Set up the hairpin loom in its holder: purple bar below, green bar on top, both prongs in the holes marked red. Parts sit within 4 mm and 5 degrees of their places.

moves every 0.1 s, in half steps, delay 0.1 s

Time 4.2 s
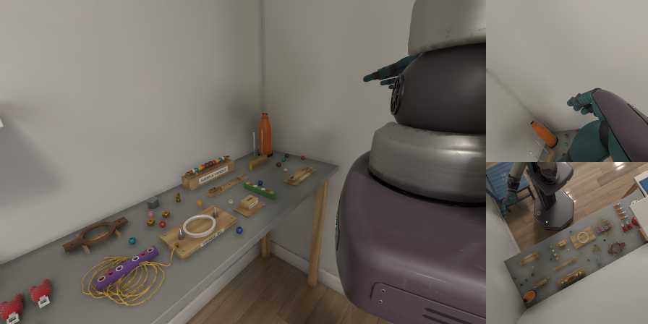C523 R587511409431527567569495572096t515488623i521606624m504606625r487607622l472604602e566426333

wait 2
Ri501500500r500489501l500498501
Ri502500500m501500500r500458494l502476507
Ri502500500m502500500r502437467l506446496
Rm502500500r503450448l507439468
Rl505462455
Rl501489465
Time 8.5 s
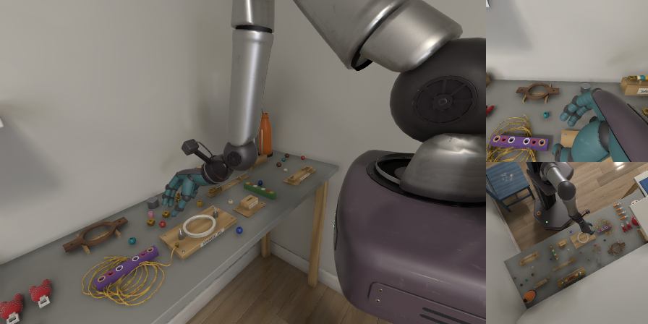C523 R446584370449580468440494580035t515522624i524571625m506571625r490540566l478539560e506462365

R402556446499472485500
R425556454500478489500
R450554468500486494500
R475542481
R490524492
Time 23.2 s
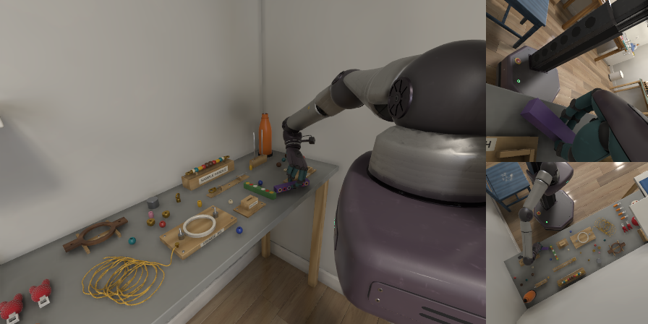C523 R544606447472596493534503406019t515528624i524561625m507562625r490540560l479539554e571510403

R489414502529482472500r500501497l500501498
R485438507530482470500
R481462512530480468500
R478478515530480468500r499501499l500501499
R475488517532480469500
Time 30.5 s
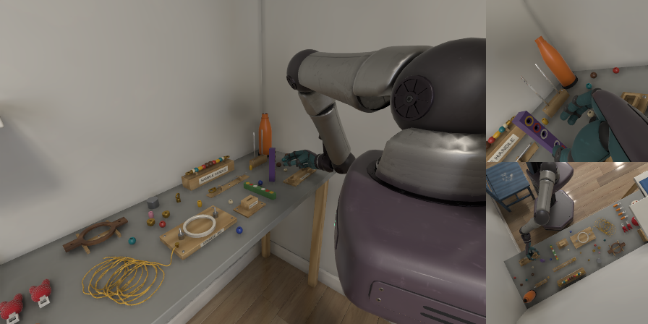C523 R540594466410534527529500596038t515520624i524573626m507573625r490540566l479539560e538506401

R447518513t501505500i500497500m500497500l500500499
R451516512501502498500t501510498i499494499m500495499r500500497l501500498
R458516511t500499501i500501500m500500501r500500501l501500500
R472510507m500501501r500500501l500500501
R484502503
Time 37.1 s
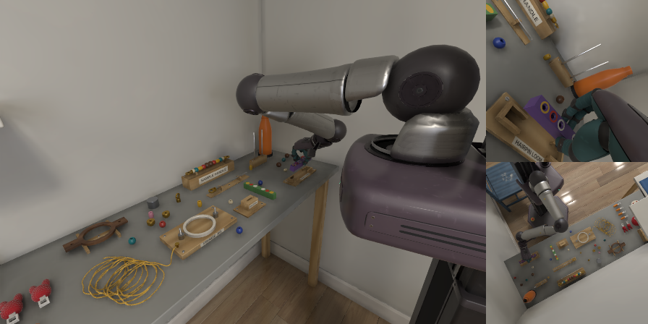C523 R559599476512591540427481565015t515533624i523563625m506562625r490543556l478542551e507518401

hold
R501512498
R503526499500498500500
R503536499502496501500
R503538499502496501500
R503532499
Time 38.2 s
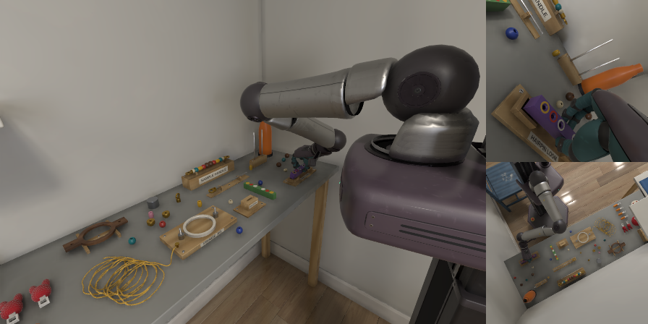C523 R559608476511591541425480564015t515533624i523563625m506562625r490543556l478542551e509524402

R496502492497500503500
R499502496496500505500
R504502495
R505500491497500501500
R503500491493500495500e496504494
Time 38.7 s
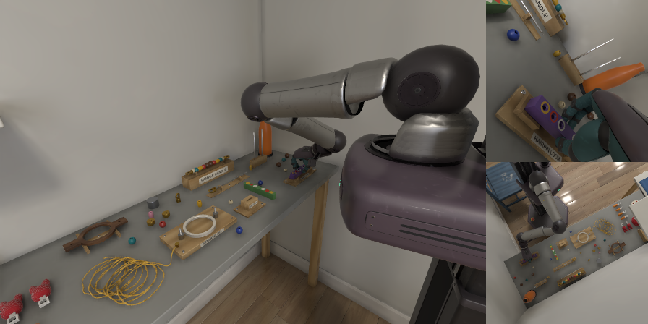C523 R559608475509591539426480564015t515533624i523563625m506562625r490543556l478542551e510523403

R499502496489500490500
R498504499483500483500
R496506501482500479500
R497510503483500481500
R496512505488500485500
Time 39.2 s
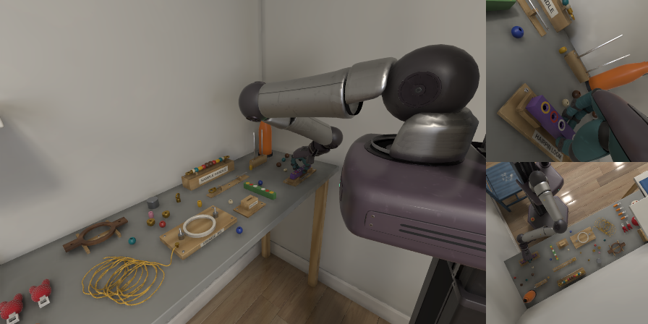C523 R559609475517593531425492565015t514533624i523563625m506563625r490543556l478542551e508523401

R499510504493500491500
hold
hold
hold
Rt501513496i499493498m500493497
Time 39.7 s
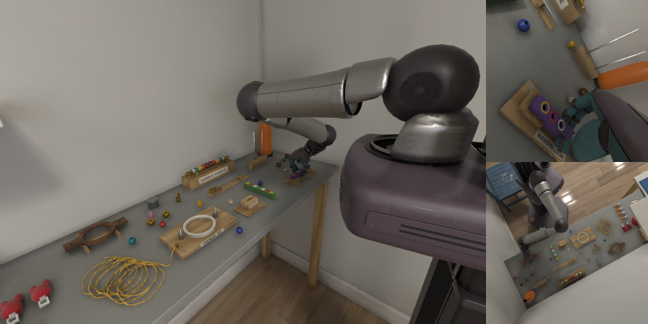C523 R558611476522594527424499565015t515532624i523563625m506562625r490543556l478542551e507523400

R501498498t500504499i500498499m500498499
Rt500499500i500501500m500501500
Rt500497500i500503500m500503500
Rt500495500i500505500m500505500
Rt500490500i500509500m500509500r500498503l501498503
Rt500492500i500506500m500506500r500497504l501497504
Rt500496500r500498506l500499503
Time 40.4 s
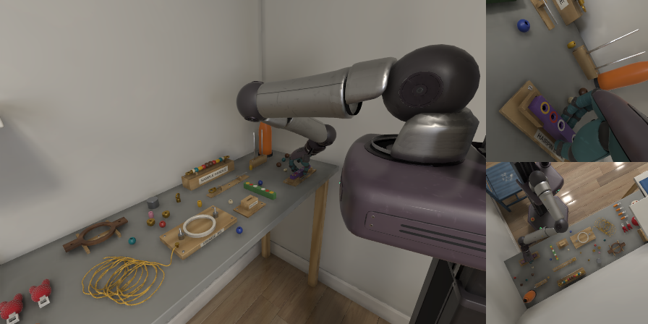C523 R558611476522594527424499565031t515524625i523570625m506570625r490542558l478541553e507523400

Rl500499502
Rr500500502l500500502
R501496498r500500502
R498478495r500500502l500500502
R495458490r500500502
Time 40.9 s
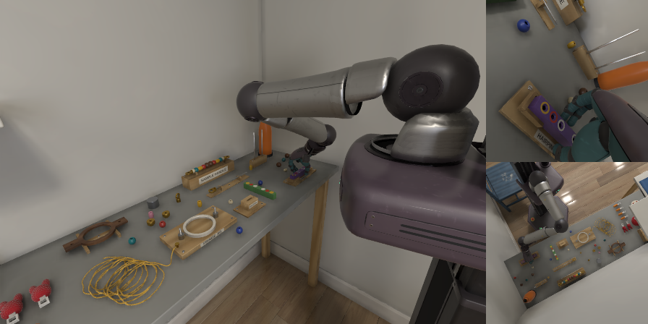C523 R558611476522594527424499566035t515522625i523572625m506572625r490540563l478540556e507522400

R490434486r500500502l500500502e482458485
R491418484r500500502e478452479
R490412486e479446480
R492416487l501500501
R495430490
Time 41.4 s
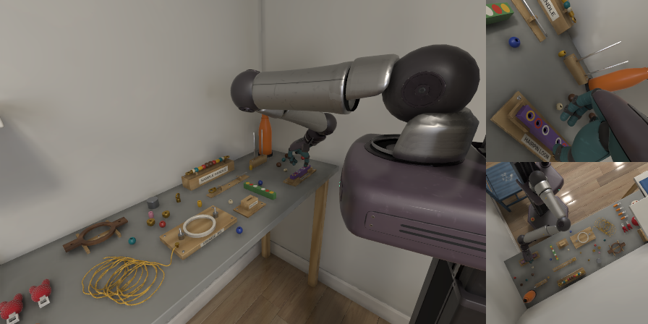C523 R556597474522594527424499565035t515522625i523572625m506572625r490540566l478540558e503512396

R496444492e493466489
R499464496l500499501e494484492
hold
hold
hold
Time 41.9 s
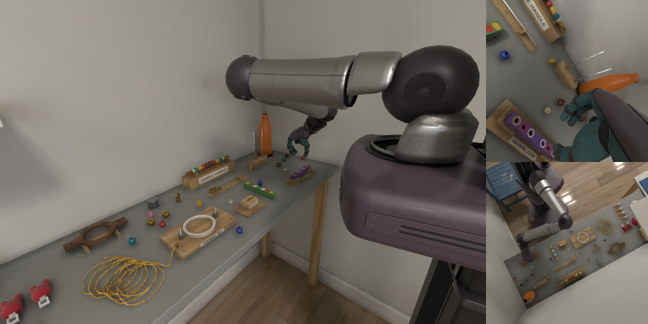C523 R556588473522594527424499566035t515522625i523572625m506572625r490540566l479539560e502508395

hold
Rt500499500i500501501m500499500
Rt500492501i499510502m499490494
Rt500480501i496520501m499476477
Rt501473500i496528499m500476462
Rt501475497i495521497m501486462
Rt501484497i495513497m501495477
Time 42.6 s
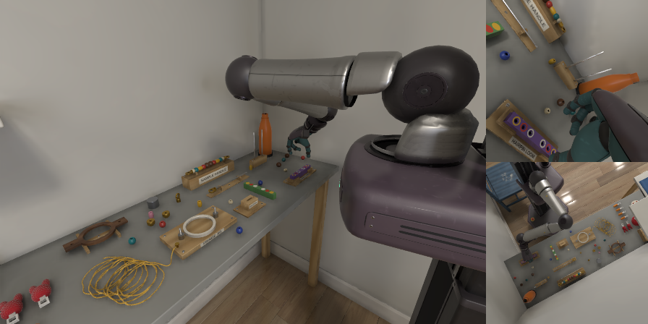C523 R556588473522594527424499565058t515499626i520598626m505546594r490540566l478539560e501508395

Rt500493498m501497490
Rm500499494
hold
R494492506497500503500t500512501i500488501m500501497
R477480524493500508500t500511501
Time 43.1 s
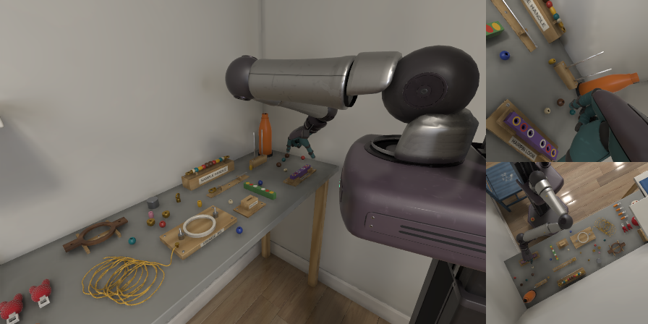C523 R556588473522594527424499565070t515488623i515603625m506544575r490540566l478539560e502508395

R456466546486500514500t500512500i500488498
R437452565483500519500t500509496i500490489e526454524
R424442577479500524500t500512489i501488482e534454531
R415436585478500526500t501513483i501490485e539460535
R411436590476500527500t501510486i501490492e547468542
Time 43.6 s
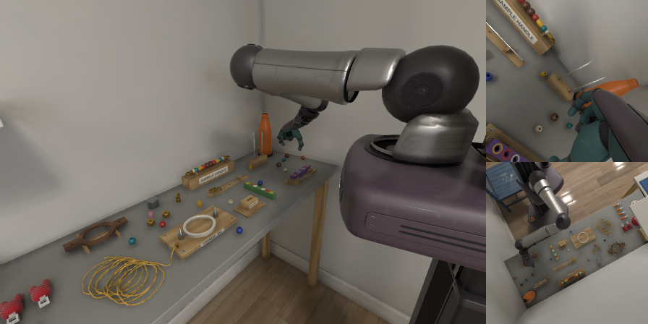C523 R544580483511598516425497566037t516510617i516579611m506544574r490540566l478539560e507499400

R410436593476500527500t501511492i501489499e555478549
R407442595475500529500t500510497i500495500e562492554
R405450596475500529500t500505499i500495500e572508561
R406470592477500530500t500501500i500497500
R409500585477500528500
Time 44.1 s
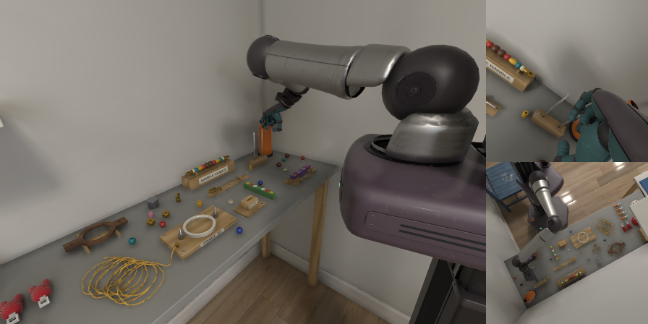C523 R524569503491600498425495566018t517524606i517569608m506544574r490540566l478539560e520498411

R422530564481500523500t500502500
R442554537488500517500t500504500
R462564512t500502499i500497499l500500499
R475564498500502506500t500502500i500500499
R486550493t500502499i500497499m500500499r500500499
